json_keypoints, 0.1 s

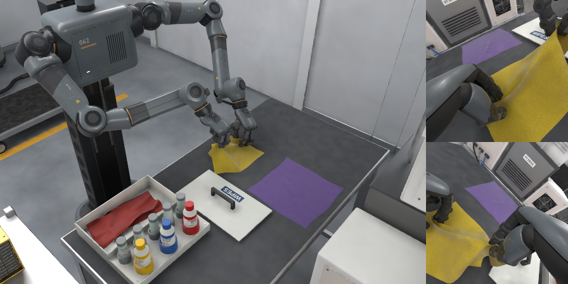R 524 200 109, 2 1 -100, 95 30 2, 0, tips 15 35 123, 24 49 124, 6 50 124, -14 43 56. L 494 335 23, 0 -30 -96, -100 -3 1, 14, tips 17 -29 124, 25 -59 125, 6 -61 125, -13 -40 66. Base. Camera 1355 -593 1039, -58 52 -63, 67 74 0
{"right": {"points": [521.1, 199.5, 229.1, 514.2, 197.3, 108.9, 533.3, 203.3, 109.4], "thumb": [15.4, 34.9, 123.1], "index": [23.6, 48.8, 124.2], "middle": [5.6, 49.7, 123.7], "ring": [-13.6, 42.7, 56.1]}, "left": {"points": [494.0, 370.0, 137.8, 476.9, 334.1, 23.3, 511.2, 335.1, 23.0], "thumb": [16.9, -29.0, 123.7], "index": [24.6, -59.0, 125.1], "middle": [5.6, -60.7, 124.8], "ring": [-13.1, -40.5, 66.3]}, "base": [0.0, 0.0, 0.000]}

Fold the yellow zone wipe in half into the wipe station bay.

{"right": {"thumb": [19.7, 60.7, 112.6], "index": [22.5, 36.6, 118.7], "middle": [5.6, 39.5, 117.4], "ring": [-13.4, 42.0, 56.8]}, "left": {"points": [493.8, 369.9, 138.0, 481.6, 334.2, 23.5, 506.2, 334.9, 23.3], "thumb": [16.9, -34.1, 123.7], "index": [23.6, -52.5, 125.1], "middle": [5.6, -55.7, 124.8], "ring": [-13.3, -40.8, 66.3]}}
